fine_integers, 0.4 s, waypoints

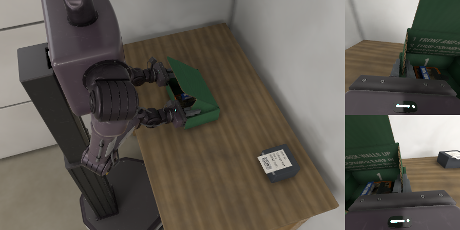R 408 0 109, 98 3 -20, 3 -100 0, 2. L 407 231 109, 98 2 -21, 2 -100 -1, 13. Base. Camera 56 -724 1235, 18 54 -82, 95 -31 0
40823,36,10896,-24224,-298,-19714,249,40721,23097,10882,-24277,-227,-19617,1327,0,0,0

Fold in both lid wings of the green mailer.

40834,103,10759,-24374,-317,-19537,0,39172,23198,11365,-24889,-271,-18856,1850,-18,14,5
